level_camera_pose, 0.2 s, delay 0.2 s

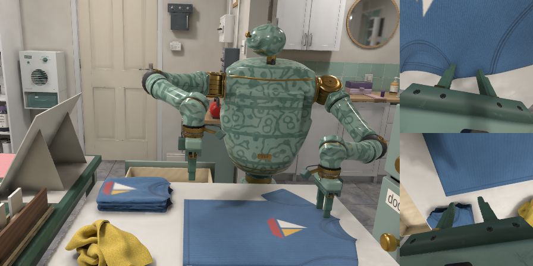R -12 407 1010, -1 100 -1, 6 -1 -100, 52. L 423 528 1025, 0 100 1, -4 -1 100, 49. Base. Camera 1346, 1 26 96, 100 -3 0
R497602503499600499506499400052 L606632506500600501496499600049 B500500500

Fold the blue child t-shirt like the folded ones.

R497604503499600499506499400052
